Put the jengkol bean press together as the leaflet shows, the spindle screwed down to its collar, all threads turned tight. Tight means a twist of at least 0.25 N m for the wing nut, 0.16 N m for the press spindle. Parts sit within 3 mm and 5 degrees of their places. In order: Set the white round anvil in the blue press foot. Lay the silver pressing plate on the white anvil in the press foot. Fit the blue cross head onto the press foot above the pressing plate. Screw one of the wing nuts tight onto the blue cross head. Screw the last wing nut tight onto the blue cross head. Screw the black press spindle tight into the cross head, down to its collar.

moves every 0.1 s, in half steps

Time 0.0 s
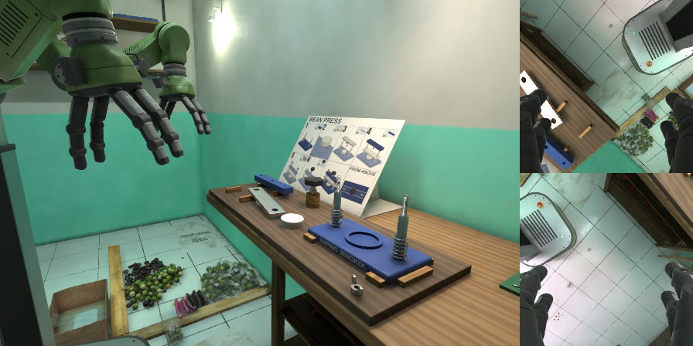C513 R451517357514599508595489470126t518426647i518574647m482574647r482426647e376487375 L445517451507599485406511532126t518574647i518426647m482426647r482574647e368477468

R498500500 L498500500
hold
Re506512499 Le500498500
R498498500
hold
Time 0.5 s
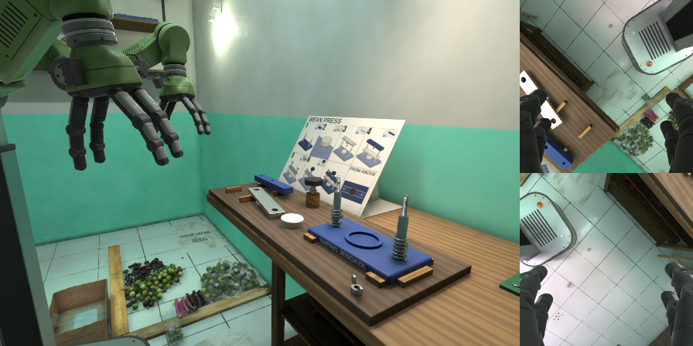C513 R451517357514599508595489470126t518426647i518574647m482574647r482426647e377489375 L445517451507599486406511532126t518574647i518426647m482426647r482574647e368477468

hold
hold
L498498500 B500500503
B500498513
B501496528
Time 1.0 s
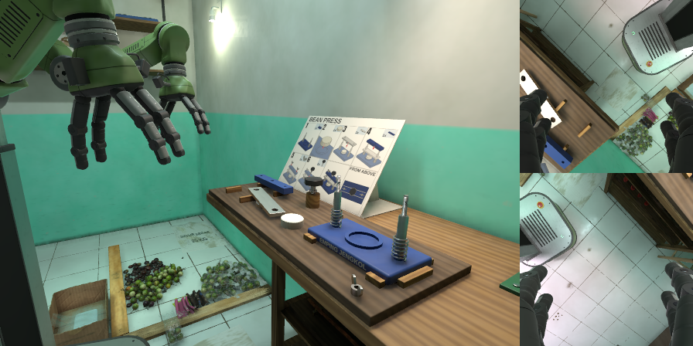C513 R452517358514599508595489471126t518426647i518574647m482574647r482426647e377489375 L445516452507599486405511530126t518574647i518426647m482426647r482574647e367477468

B502494543
B502492555
B502490563
B503490569
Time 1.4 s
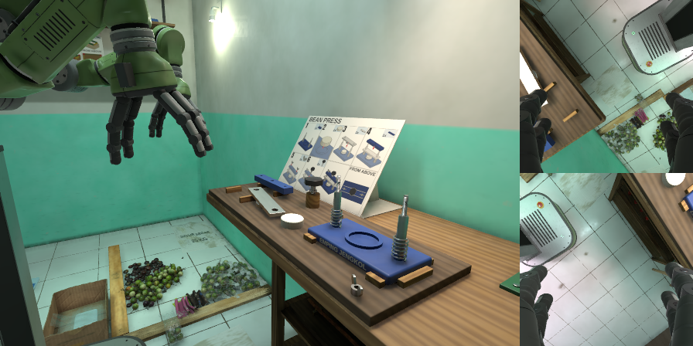C513 R461517371512599510598489487126t518426647i518574647m482574647r482426647e385489376 L440517463509599487402511515126t518574647i518426647m482426647r482574647e360477466

B503490572
B503490573
B503490570
B503491563
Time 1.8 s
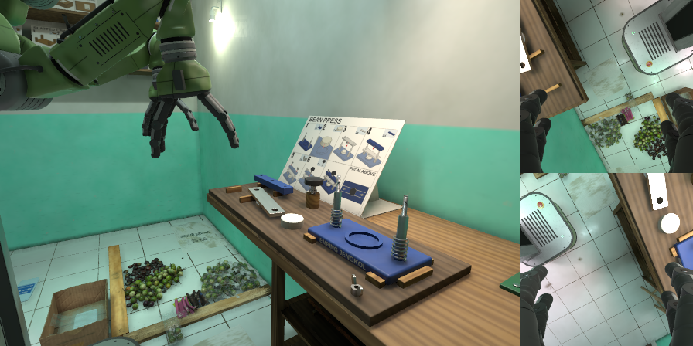C513 R470517389510599512599489506126t518426647i518574647m482574647r482426647e395489379 L431517474511599489401511496126t518574647i518426647m482426647r482574647e352477462

B502492554
B501494542
B501496529
B500498514
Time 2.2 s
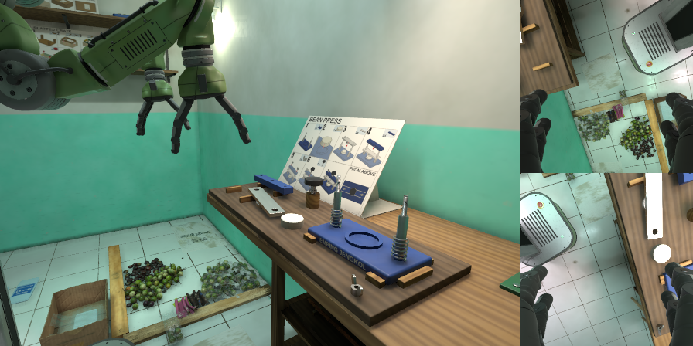C513 R474517404508599513597489521126t518426647i518574647m482574647r482426647e401489383 L423517483513599491403511481126t518574647i518426647m482426647r482574647e347477459

hold
hold
hold
hold
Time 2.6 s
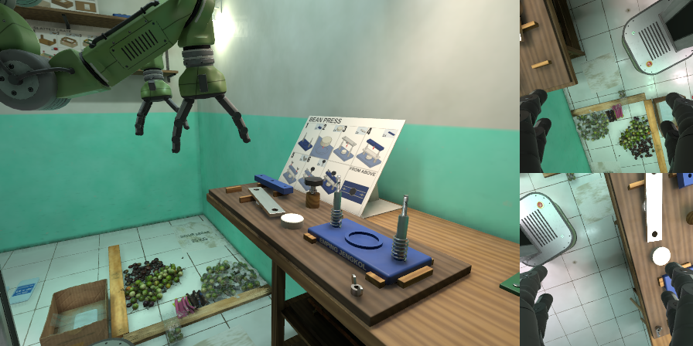C513 R474517405508599514597489522126t518426647i518574647m482574647r482426647e401489383 L422517483513599491403511480126t518574647i518426647m482426647r482574647e347477458

hold
hold
R498510498e500510500 L498510498e500510500
R498524498e500524500 L498524498e500524500
R498536500e500538500 L498538500e500538500
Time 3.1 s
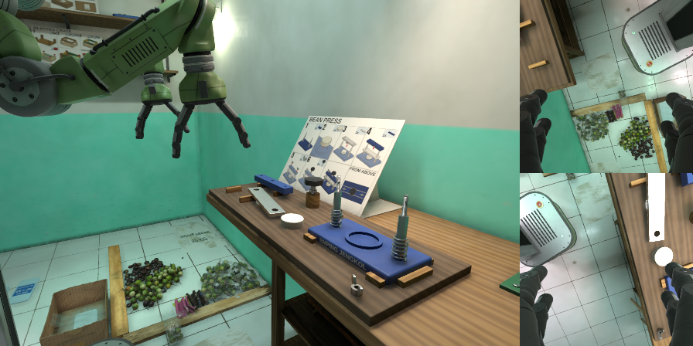C513 R474520404508599514597489522126t518426647i518574647m482574647r482426647e401491383 L422520483513599491403511480126t518574647i518426647m482426647r482574647e346479458

R498546500e500546500 L500546500e500546500
R498554500e498552500 L500554500e500550500
R500550500e500550500 L498550498e500548500
R500546500e500546500 L498546498e500546500
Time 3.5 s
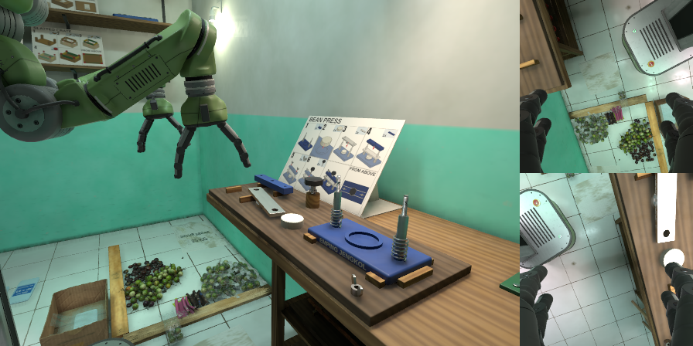C513 R474531405508599514597489522126t518426647i518574647m482574647r482426647e401502383 L422532483513599491403511480126t518574647i518426647m482426647r482574647e346489458

R498544498e500546500 L498544500e500546500
R498544498e500544500 L498542500e500544500
R498540500e500542500 L498540500e500542500
R498540500e500542500 L498540498e500542500
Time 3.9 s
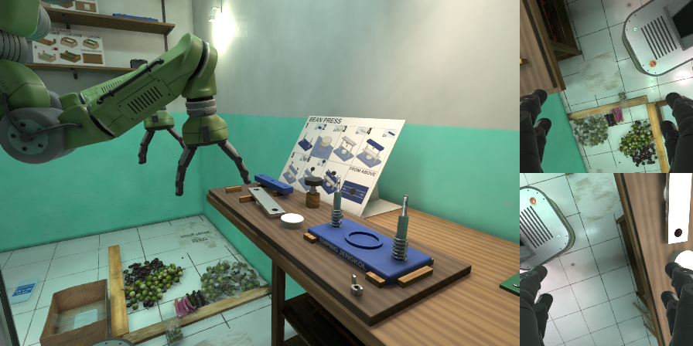C513 R474540405508599514597489522126t518426647i518574647m482574647r482426647e401511383 L422540483513599491403511480126t518574647i518426647m482426647r482574647e346499458

R498540498e500542500 L498540498e500542500
R498532498e500536500 L498532498e502538500
R498518500e502522502 L500518500e502524502
hold
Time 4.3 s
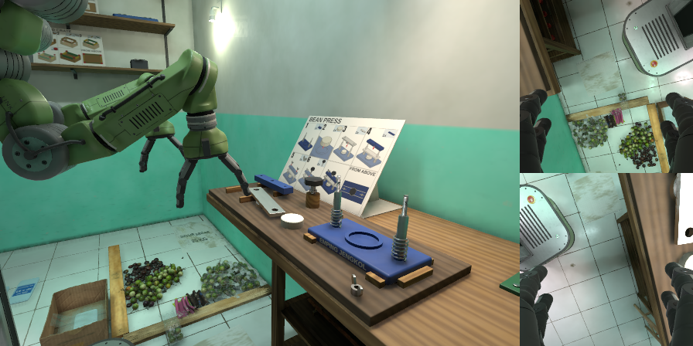C513 R474547405508599514597489522126t518426647i518574647m482574647r482426647e401519383 L422547483513599491403511480126t518574647i518426647m482426647r482574647e347507458

hold
hold
L498500498
hold
R502500500500492498500t500505500i500495500m500495500r500505500
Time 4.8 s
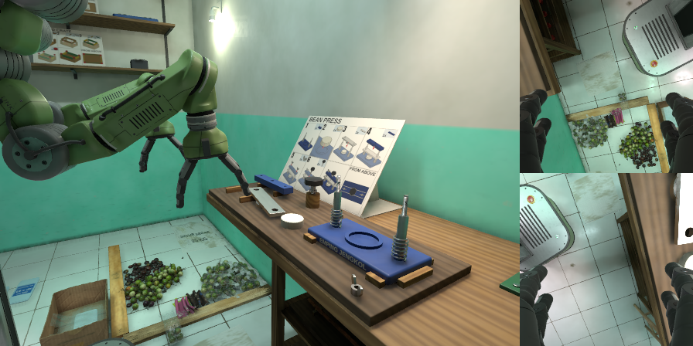C513 R474547405508599514597489522126t518426647i518574647m482574647r482426647e401519383 L422547483513599491403511480126t518574647i518426647m482426647r482574647e347507458

R506500501497480494500t500511500i500489500m500489500r500511500
R512500502492460491500t500512500i500489500m500489500r500511500
R519500505488436486500t500510499i500489499m500489499r500511499
R526500508485420482500t500507500i500489500m500489500r500511500
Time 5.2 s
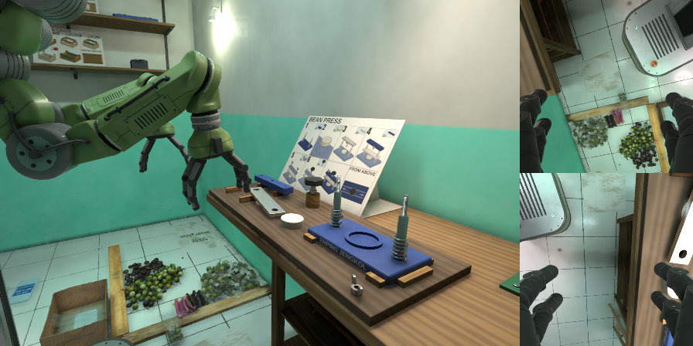C513 R478547405512599511581484557104t518440647i518560647m482560647r482440647e403519383 L422547483513599491403511480126t518574647i518426647m482426647r482574647e347507458

R528500508483412481500t500505500i500489500m500489500r500511500
R530500509479406481500t500505500i500488500m500488500r500512500
R530500509477404483500t500506500i500489500m500489500r500511500
R530500507475404484500t500507500i500491500m500491500r500509500
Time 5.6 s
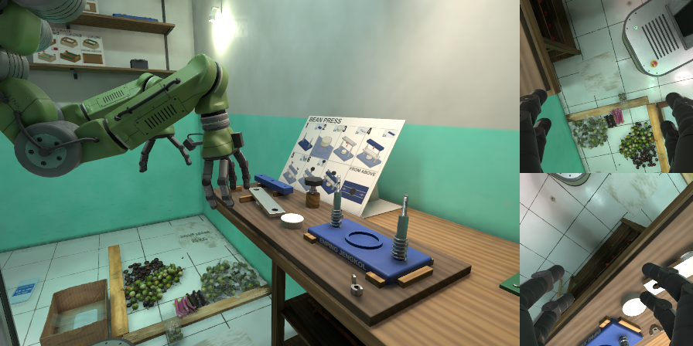C513 R485547407519598505522490597084t518447647i518546647m482546647r482454647e406518383 L422547483513599491403511480126t518574647i518426647m482426647r482574647e347507458

R530500507475406484500t500508500i500495500m500495500r500505500
R530500509473406486500t500509500i500497500m500497500r500503500
R530500509471406486500t500499500i500496500m500496500r500504500
R530500507468408489500t500508500i500482498m500482498r500518498
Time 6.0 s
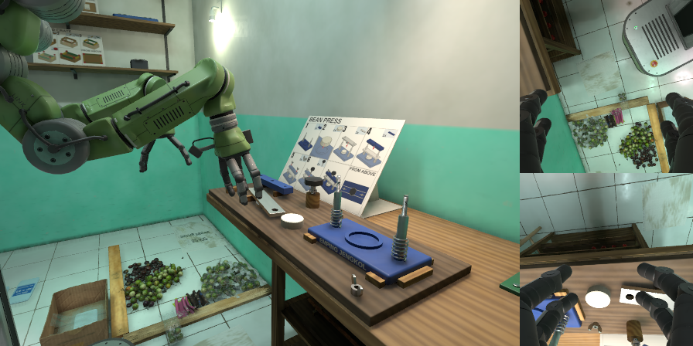C513 R492548409526597501454511588072t518453647i518541647m482542647r482459647e408516384 L422547483513599491403511480126t518574647i518426647m482426647r482574647e347507458

R530500507466408489500t500501500i500499500m500499500r500501500
R530500507466406489500t500504500i500503500m500503500r500497500
R530500507464408492500t500502500i500508501m500508501
R530500507462410492500t500501500i500505500m500505500
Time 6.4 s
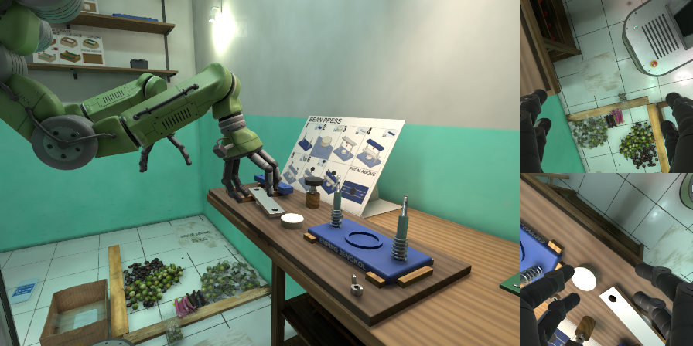C513 R499548411533594496411533533067t518458647i518541647m482541647r482459647e411515385 L422547483513599491403511480126t518574647i518426647m482426647r482574647e347507458

R530500509461410494500i500502500m500502500
R530500509459410495500
R530500507457410497500
R530500507455410497500
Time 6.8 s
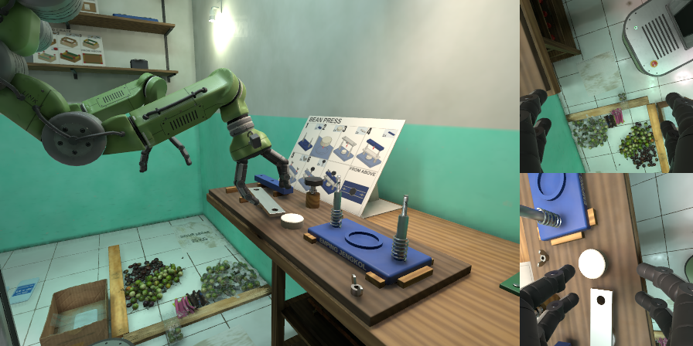C513 R506548413540591491415533460068t518458647i518542647m482542647r482459647e414513386 L422547483513599491403511480126t518574647i518426647m482426647r482574647e347507458

R530500507453412498500
R528500508453416499500
R526500508454422501500
R521500507462436502500
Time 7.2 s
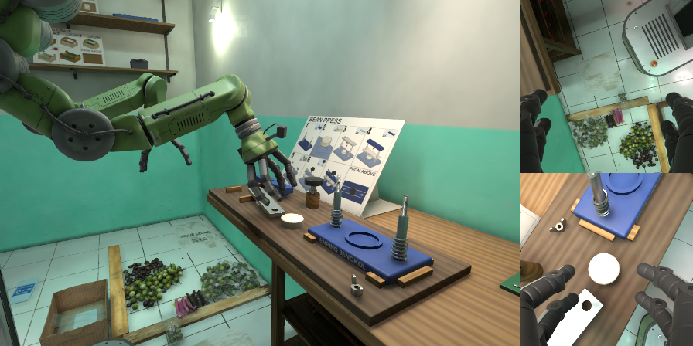C513 R513549414546588486456509411068t518458647i518542647m482542647r482458647e417511388 L422547483513599491403511480126t518574647i518426647m482426647r482574647e347507458

R515500504474456500500
R506500501484474501500
R500498500494488499500
Re496478499
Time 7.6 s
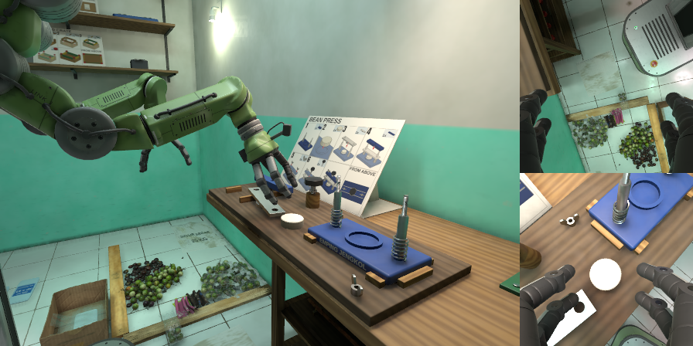C513 R515548415548586486472500404068t518458647i518542647m482542647r482458647e418511389 L422547483513599491403511480126t518574647i518426647m482426647r482574647e347507458

Re498478498
hold
hold
hold
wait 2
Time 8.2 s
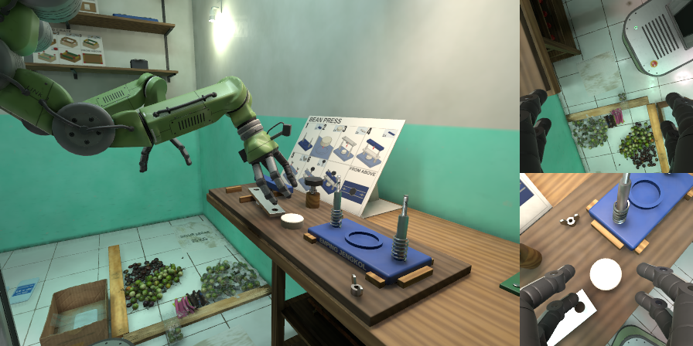C513 R515548415548586486471500404068t518458647i518542647m482542647r482458647e418509388 L422547483513599491403511480126t518574647i518426647m482426647r482574647e347507458

R497498496
hold
R498498498
hold
hold
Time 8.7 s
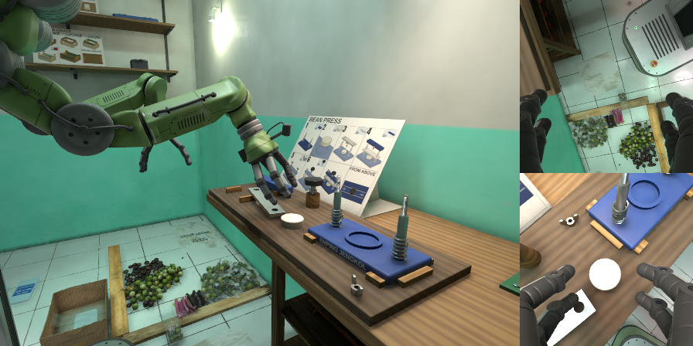C513 R515548415548586486471500404068t518458647i518542647m482542647r482458647e417509388 L422547483513599491403511480126t518574647i518426647m482426647r482574647e347507458

R504504497
R513514496
R527528494
R537540492500502500500
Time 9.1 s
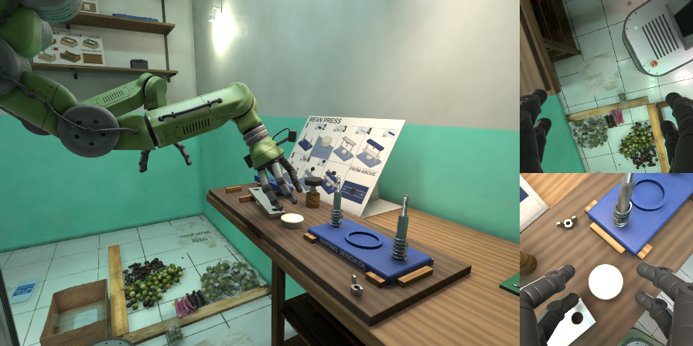C513 R519553414548586485471500404068t518458647i518542647m482542647r482458647e420510389 L422547483513599491403511480126t518574647i518426647m482426647r482574647e347507458

R531546493
R519546495500500500500
R505538495
R500524498
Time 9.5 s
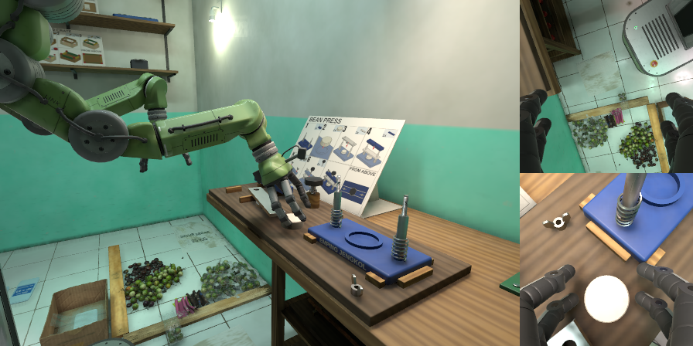C513 R523562413548587485471500404068t518458647i518542647m482542647r482458647e423512390 L422547483513599491403511480126t518574647i518426647m482426647r482574647e346507458

R496512501
hold
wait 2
R500500498t500506500i500494500m500494500r500506500
R502502498t500511500i500489500m500489500r500511500
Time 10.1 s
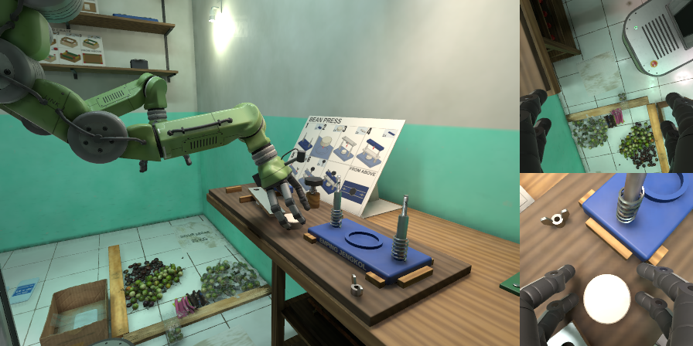C513 R523563413548587485471500404066t518459647i518541647m482541647r482459647e423513390 L422547483513599491403511480126t518574647i518426647m482426647r482574647e347507458

Rt500501500i500498500m500498500r500502500
Rt500508498i500488498m500488498r500512498
Rt500503500i500498500m500498500r500502500
Rt500505500i500495500m500495500r500505500
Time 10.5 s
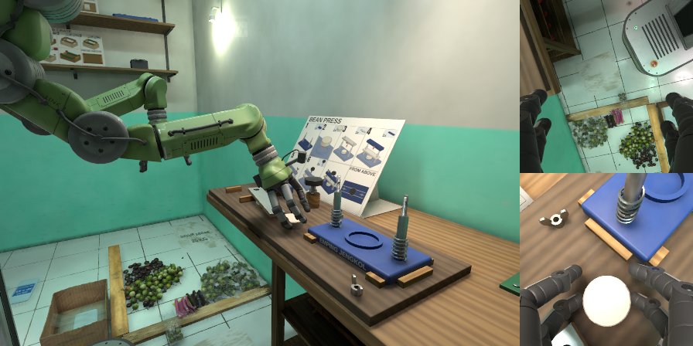C513 R523564413548587485471500404050t518466646i518532646m482533646r482467646e423513390 L422547483513599491403511480126t518574647i518426647m482426647r482574647e347507458

Rt500503500i500495499m500493499r500507499
Rt500511497i500482495m500480495r500520495
R498486500t500518495i500473491m500470491r500529491
R498468500502498500500t500512496i500482494m500475493r500524493
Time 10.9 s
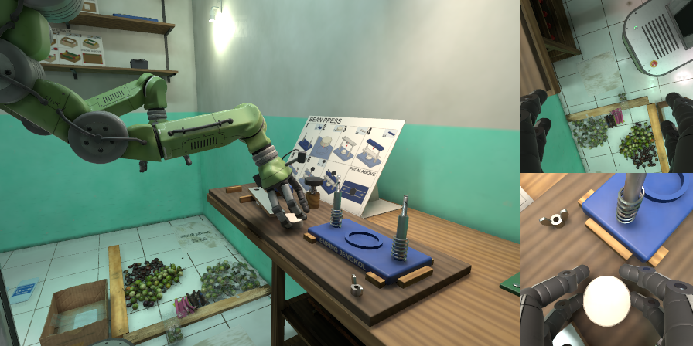C513 R523563413548587485471500404023t518478644i518517642m482532646r482468646e423513390 L422547483513599491403511480126t518574647i518426647m482426647r482574647e347507458

R498438498500490500500t500492502i500513504m500498500r500502500
R497414496500484502500m500498500
R501394494501478504500t500488504m500497501r500503501
R504388485501474504500m500495500r500505500
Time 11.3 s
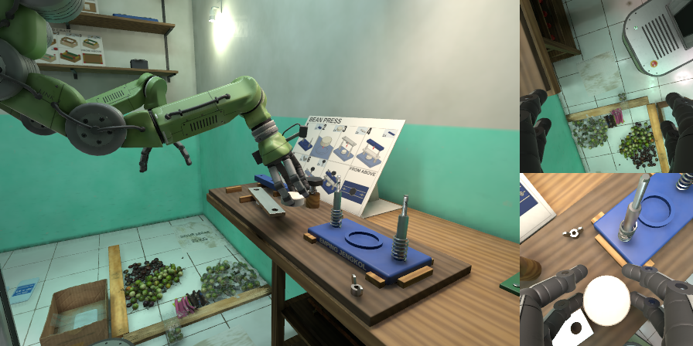C513 R523546412548587491481500402040t518471646i518527646m482533647r482467647e423508390 L422547483513599491403511480126t518574647i518426647m482426647r482574647e347507458

R518398461500472502500
R534420434500470502500m500494499r500506499
R546456411500470500500m500493499r500507499
R552490398500472500500
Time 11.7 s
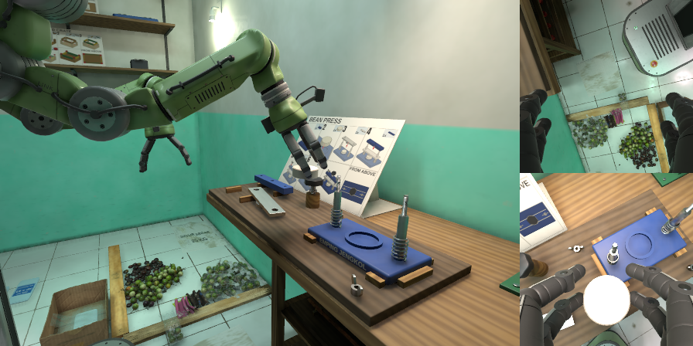C513 R529530403548588501501501400044t518470647i518529646m482533647r482467647e429502387 L422547483513599491403511480126t518574647i518426647m482426647r482574647e347507458

R554516394500472498500m500492499r500508499
R549532401500472498500m500492498
R538554421499474496500r500509499
R526566445499478496500m500491498r500509498
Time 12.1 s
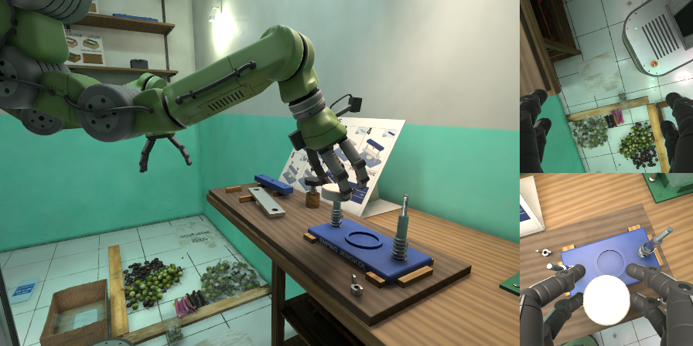C513 R541536380547587513524501403044t518470647i518530646m482532647r482467647e437502381 L422547483513599491403511480126t518574647i518426647m482426647r482574647e347507458

R512558472499484496500m500491498r500510498
R501536492499490496500m500490498e501532496 Le500498500
R496516501r500511498e500530500 Le500496500
Rm500489498
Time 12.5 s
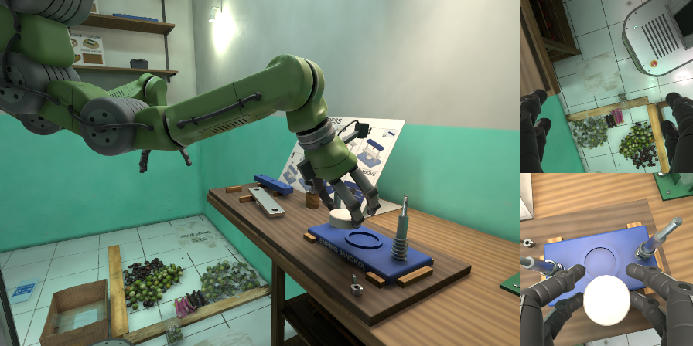C513 R543546376548586517532500405044t518470647i518530646m482533647r482468647e439508379 L422547483513599491403511480126t518574647i518426647m482426647r482574647e346506458

R498498500
Rm500488497r500512497
hold
Rr500513497
Rm500487497
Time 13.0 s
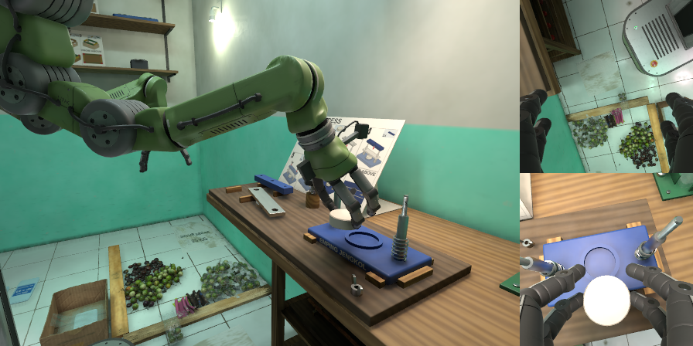C513 R543546376548586516532500405044t518470647i518530646m482532647r482468647e439508379 L422547483513599491403511480126t518574647i518426647m482426647r482574647e346506458

R496498503r500513497
Rm500486497r500514497
hold
Rm500485497
Rr500515496
R502500502
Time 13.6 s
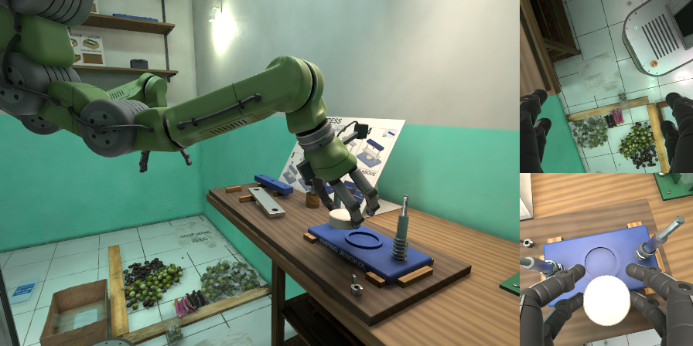C513 R543546376548586516532500405044t518470647i518530646m482532647r482468647e439508379 L422547483513599491403511480126t518574647i518426647m482426647r482574647e346506458

R511504508m500484497r500516496
R523510517
R536520523m500483496r500516496
R543524525
